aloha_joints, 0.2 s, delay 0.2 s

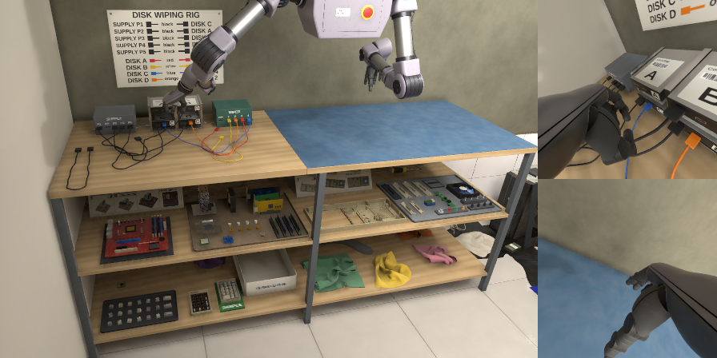R joints -27 6 134 -9 -73 24, 321 -321 187, 0 0 -100, 94 -34 0, 96, tips 15 -12 123, 26 105 124, 5 106 125, -16 106 122, -40 102 103. L joints -36 50 100 0 -54 109, 296 590 105, 16 -6 -99, -31 -95 1, 5, tips 16 -32 108, 22 -61 109, 5 -44 74, -11 -40 66, -27 -38 60. Torso joints 664. Base. Camera -1477 660 736, 85 -24 -47, -25 -97 3
[-0.636, 0.865, 1.749, 0.004, -0.941, 1.909, 0.05, 0.016, -0.032, 0.108, 0.022, -0.061, 0.109, 0.005, -0.044, 0.074, -0.011, -0.040, 0.066, -0.027, -0.038, 0.060, -0.468, 0.105, 2.333, -0.163, -1.266, 0.424, 1.00, 0.015, -0.012, 0.123, 0.026, 0.105, 0.124, 0.005, 0.106, 0.125, -0.016, 0.106, 0.122, -0.040, 0.102, 0.103, 0.664, 0.000, 0.000, 0.000]

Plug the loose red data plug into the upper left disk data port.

[-0.531, 0.556, 1.879, -0.180, -1.134, 1.721, 0.05, 0.015, -0.032, 0.108, 0.022, -0.061, 0.109, 0.005, -0.044, 0.074, -0.012, -0.040, 0.065, -0.027, -0.038, 0.060, -0.468, 0.107, 2.334, -0.162, -1.266, 0.425, 1.00, 0.015, -0.012, 0.123, 0.026, 0.105, 0.124, 0.005, 0.106, 0.125, -0.016, 0.106, 0.122, -0.040, 0.102, 0.103, 0.664, 0.000, 0.000, 0.000]
